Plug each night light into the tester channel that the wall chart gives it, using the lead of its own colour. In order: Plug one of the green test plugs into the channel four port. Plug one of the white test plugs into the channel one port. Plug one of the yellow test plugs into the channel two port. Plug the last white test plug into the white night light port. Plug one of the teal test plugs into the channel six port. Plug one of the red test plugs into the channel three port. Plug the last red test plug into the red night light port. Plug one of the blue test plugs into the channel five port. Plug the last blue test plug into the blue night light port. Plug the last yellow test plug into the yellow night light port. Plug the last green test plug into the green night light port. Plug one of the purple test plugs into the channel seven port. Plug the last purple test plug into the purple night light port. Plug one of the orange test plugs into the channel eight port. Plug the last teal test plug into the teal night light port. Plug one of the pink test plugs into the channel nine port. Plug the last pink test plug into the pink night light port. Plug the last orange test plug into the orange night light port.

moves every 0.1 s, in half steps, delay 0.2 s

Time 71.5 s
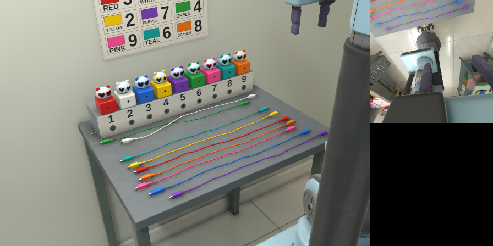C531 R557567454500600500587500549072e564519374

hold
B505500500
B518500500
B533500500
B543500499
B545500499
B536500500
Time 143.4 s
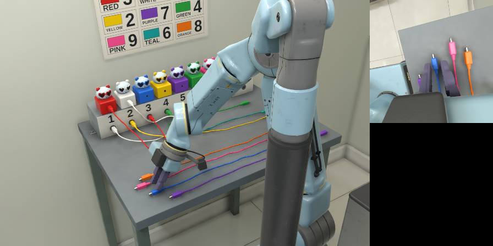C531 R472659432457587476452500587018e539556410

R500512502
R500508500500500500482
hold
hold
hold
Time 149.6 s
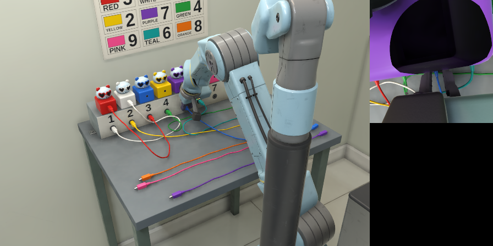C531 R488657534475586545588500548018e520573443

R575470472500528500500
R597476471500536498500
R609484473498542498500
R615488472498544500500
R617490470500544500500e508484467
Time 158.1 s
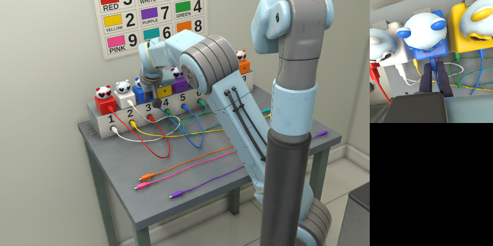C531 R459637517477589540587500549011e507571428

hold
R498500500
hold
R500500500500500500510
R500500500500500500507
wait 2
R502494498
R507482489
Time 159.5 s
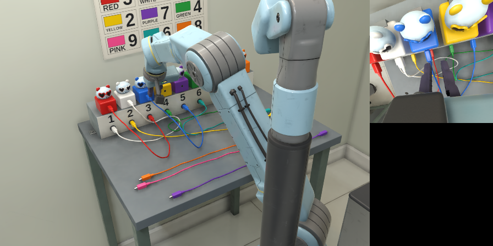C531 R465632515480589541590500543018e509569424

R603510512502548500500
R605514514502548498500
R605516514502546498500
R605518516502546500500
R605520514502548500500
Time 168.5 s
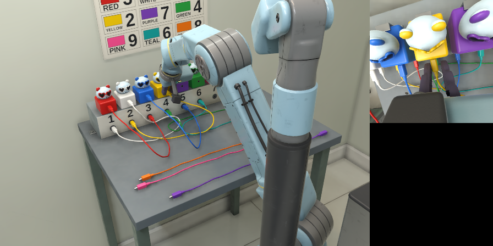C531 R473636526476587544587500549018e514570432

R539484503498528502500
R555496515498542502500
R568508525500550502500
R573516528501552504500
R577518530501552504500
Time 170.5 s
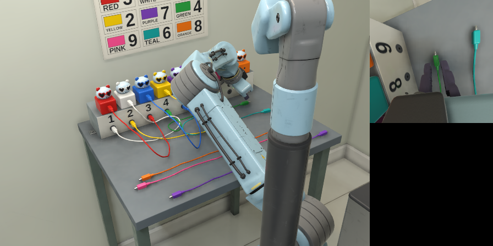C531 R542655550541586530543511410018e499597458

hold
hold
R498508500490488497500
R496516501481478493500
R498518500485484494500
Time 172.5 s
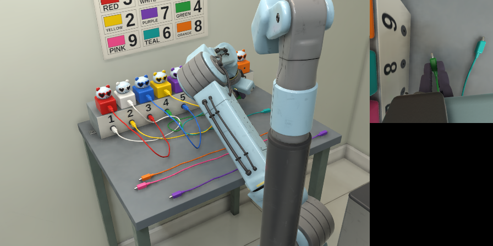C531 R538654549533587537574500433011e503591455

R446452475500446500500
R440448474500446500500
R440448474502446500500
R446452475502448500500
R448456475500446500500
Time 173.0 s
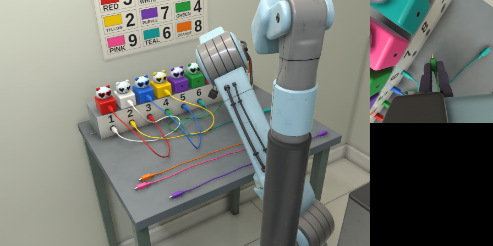C531 R524642543511587549598500479011e514575442

R453460478500446500500
R459464481500446502500
R463468483500448502500
R470478490500456500500
R475488495500466500500
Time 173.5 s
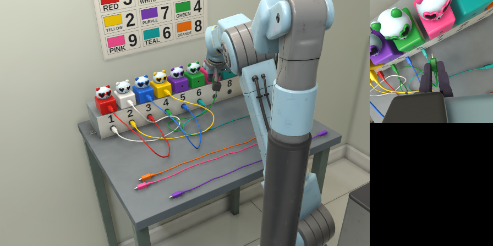C531 R511632536486586548596500528011e528566435

R483500506500482500500
R488508514500492500500
R491510511
hold
hold
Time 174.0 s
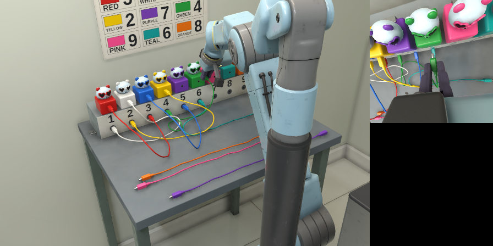C531 R505630537476586544587500549011e531566437

hold
R498508500
R494516501498502500500
R492524503
R495526505
R497522506
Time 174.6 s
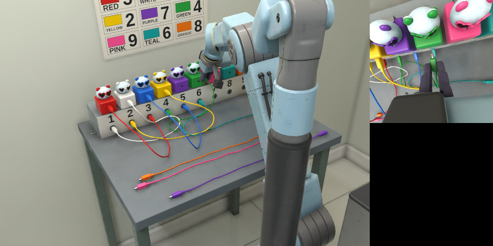C531 R505632537476587544588500548011e531567438

R495516509
R494508513
R492502513
R492500515
R492502517
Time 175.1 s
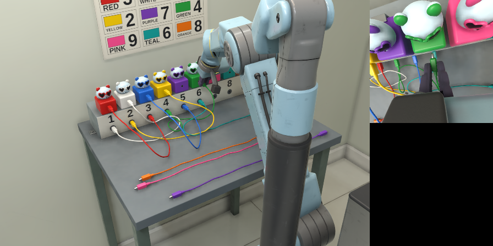C531 R503637540476587544588500548011e529569441

R493502519
R491502519
R492502517
hold
hold
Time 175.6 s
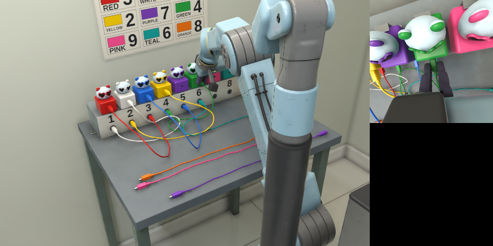C531 R502637542476587543588501548011e528571444

R499502504
R502502498e497496490
R504502497
hold
R502502498500500500500
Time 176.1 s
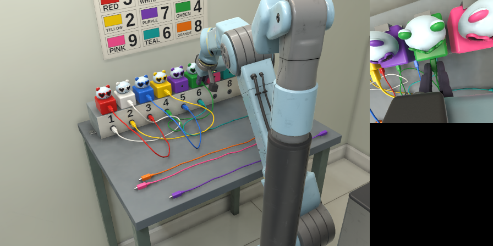C531 R502637542476587543588500548011e527570443

hold
hold
R500500500500500500500
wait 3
R500500500500500500510
R500500500500500500507
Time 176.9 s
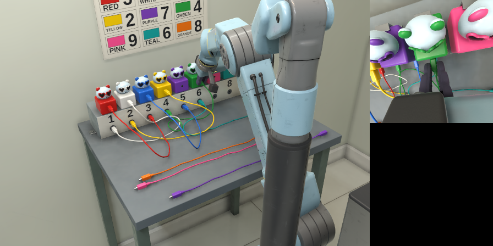C531 R502637542476586545588500548011e527570443

hold
R500500500
hold
R503488494
R510476485498502500500
R525468474498508500500
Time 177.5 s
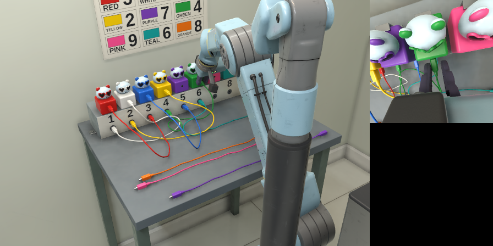C531 R502637542476586544588500548018e527570443

R542470466500518500500
R565478457500530498500
R583490454500540498500
R593502455500544500500
R595508455500546500500
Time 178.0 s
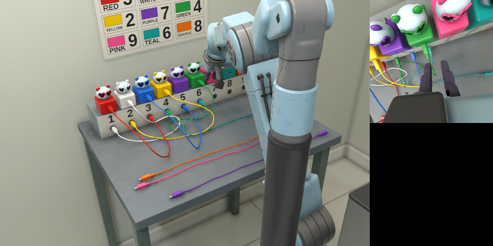C531 R511630535482586547593500536018e531565433

R595514457498546500500
R593518457498546500500
R595520459500548498500
R595520459500548498500
R595524457500546498500
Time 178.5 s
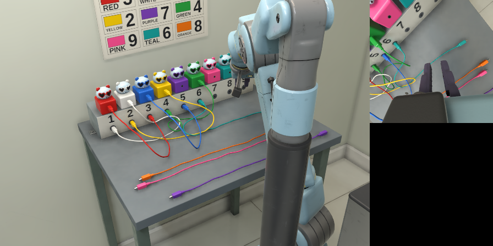C531 R536633523502587550600501495018e535560422

R595524457500546500500
R591524459500546500500
R595528457500546498500e481506509
R593530457500544498500e476508517
R593534457500546500500e479512527
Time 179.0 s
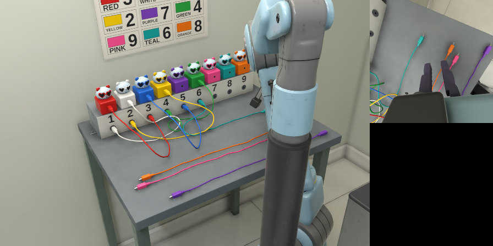C531 R562639512523587544588501453018e536558418

R593540457498544500500
R591544457498542498500
R576544465500536500500
R559544472500528500500
R538540481500518500500
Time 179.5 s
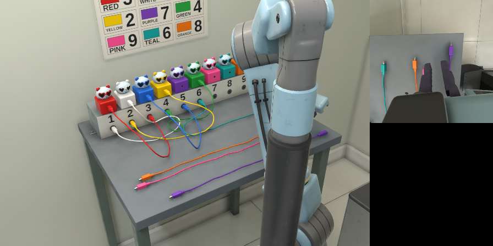C531 R587649500539587531562500421018e531562426

R515532492500508500500
R504520497
hold
hold
hold
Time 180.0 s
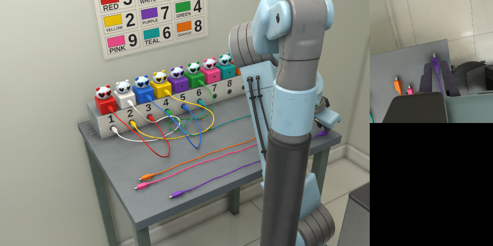C531 R596658496543587525549500413018e532565435

R498508500496502503500
R498516502495504507500
R500520502
R500518500
R498512500
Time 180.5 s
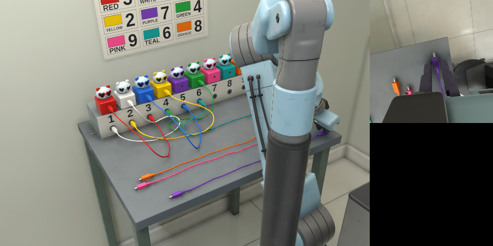C531 R596660496541588522548500412018e532566436

R500508500500500500482
hold
hold
hold
R500498500
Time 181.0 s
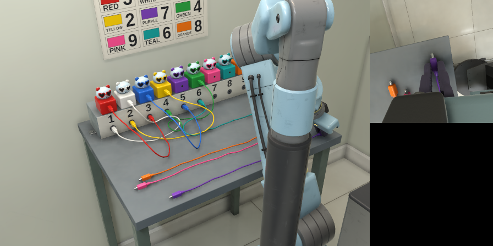C531 R596663496541589522548500412012e533566438

R498484500
R493468505500496500500
R474452518500486500500
R454444533500474500500
R437442541500464498500
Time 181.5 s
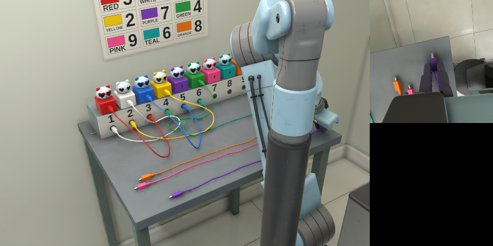C531 R594658497540589523550500413011e533565436

R428446548500458498500
R422450551500454500500
R422458551500454500500
R418460552502454500500
R417462554502454500500
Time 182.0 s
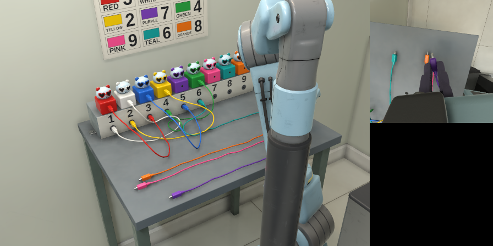C531 R576644509530588536578499437011e534561425

R419464554502454502500
R415464554502456502500
R415464554500458500500
R413468556500458500500
R413474558502456502500
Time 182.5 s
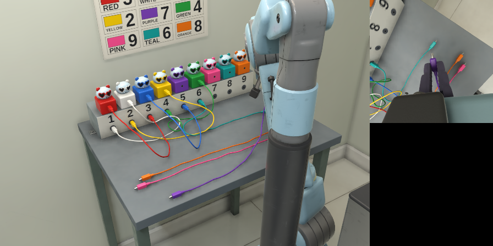C531 R553633523512588546597500475011e537560424

R413482556502456502500
R419500554502454502500
R426520549502452502500
R443546540500452502500
R456568532500454500500
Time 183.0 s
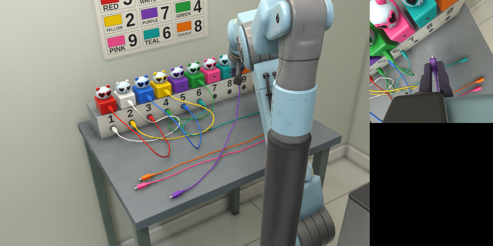C531 R530629538492587548598500517011e535564434

R471580524502466502500
R482580517502478502500
R493560511500490500500
R497540506500496500500
R498520502
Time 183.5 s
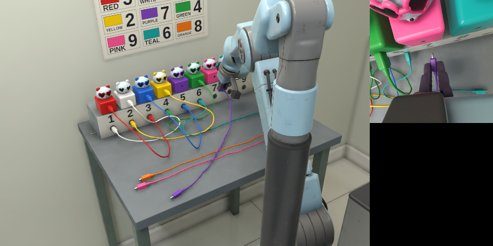C531 R520647545476587544588500548011e538571448

hold
hold
R497506496498500498500
R495514497
R494522499498500498500
R497524505e487510512
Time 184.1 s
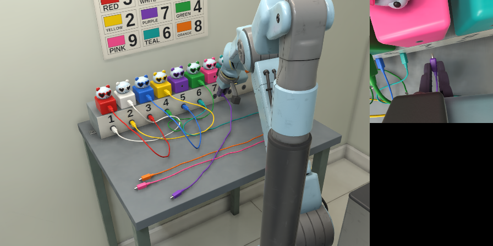C531 R519651545476587543587500549011e538572450

R495520509
R495514511
R493508511
R494504513
R492502513
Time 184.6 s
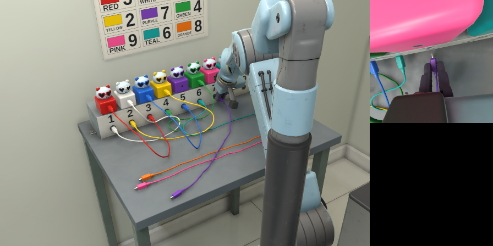C531 R518656547477588542587500549011e535575453

R492500515
R491500519
R491502519
R492502517
hold
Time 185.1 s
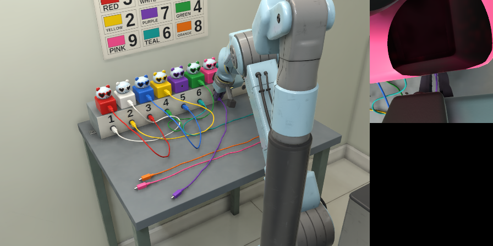C531 R516657549477588541587500548011e534577456

hold
R499502504
R502502498
hold
hold
R502502498500500500510
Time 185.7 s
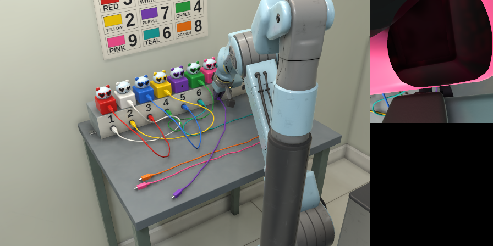C531 R516657550477588542587500548011e534577456

R502502498500500500507
R502500500
hold
R502496500
R503484494
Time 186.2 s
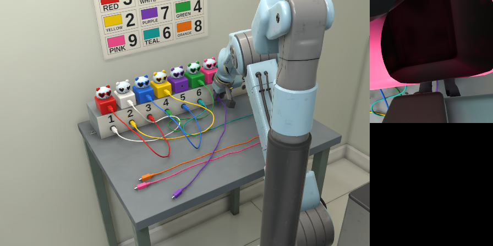C531 R516657550477588542587500549018e534577456

R504464483500498500500
R499438464500486500500
R493420450500472500500
R490412439500462500500
R485420433498456500500
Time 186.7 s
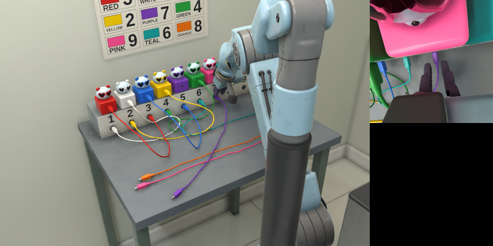C531 R517650546475588541585500552018e536573451

R479432422498452500500
R476448416500452500500
R473464405500452500500
R472482399500452500500
R469500393498452502500
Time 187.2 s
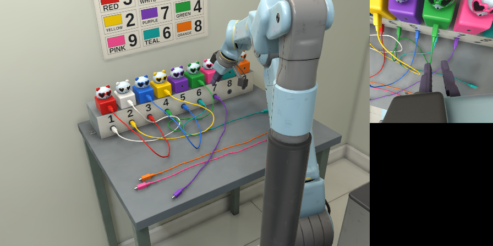C531 R512630526461588528558500581018e544563435

R469512391498454502500
R469520391498456500500
R467524393500456500500
R467528393500454500500
R468528395498454500500
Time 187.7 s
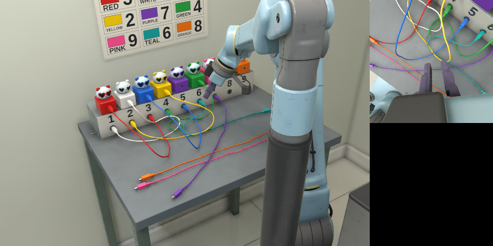C531 R505630498452587510519500598018e548557419

R468528395498454500500
R468528397498454502500
R468530401498454502500
R469532403500454500500
R469534403500454500500
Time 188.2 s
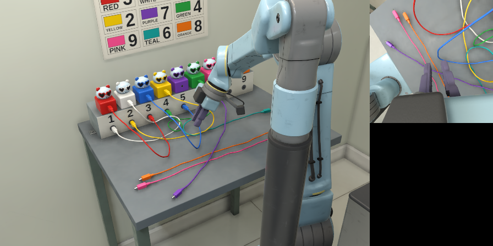C531 R497637470452587488477500597018e548555409

R469536405498454500500
R469540407498454500500
R470544411500458500500
R474544425500464500500
R480542440498470500500
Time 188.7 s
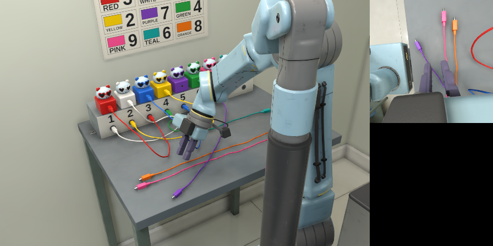C531 R489647443461587469437500578018e547555406

R489536465498484500500
R496528484500494500500
R499516496
hold
R500500502
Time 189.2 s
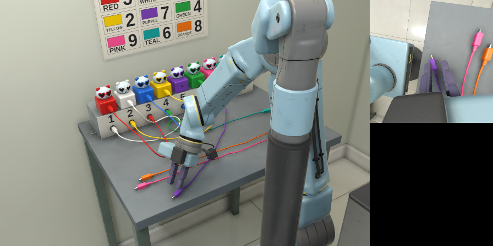C531 R485657430469587461422501562018e542556410

hold
hold
hold
R506502499502498502500
R512508498502496502500
R508514499
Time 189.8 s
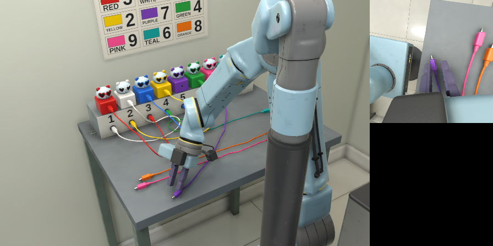C531 R485658430469587461422501562018e542556411

R502518500
R500518498
R500516498
R500510500
R500504500500500500482
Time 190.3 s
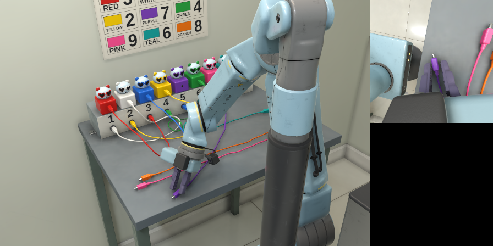C531 R486662430469587461421500561018e541556413

R500502500
hold
hold
R500498500
R500486502
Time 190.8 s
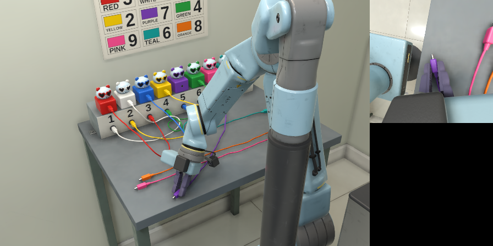C531 R486663430469587461421499561011e541557414

R501470506500504500500
R505456522500518500500
R507450539500532500500
R508450555500542500500
R509452563500548500500
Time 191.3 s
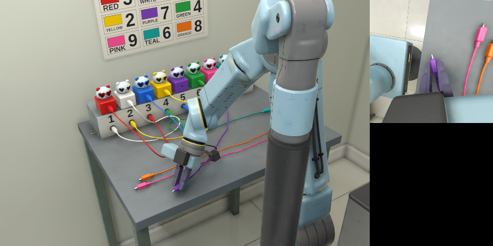C531 R487657432467587463425499566011e543556409

R510456571498550500500
R510460575498550500500
R509466580500550500500
R509468582502548500500
R510470585500550500500
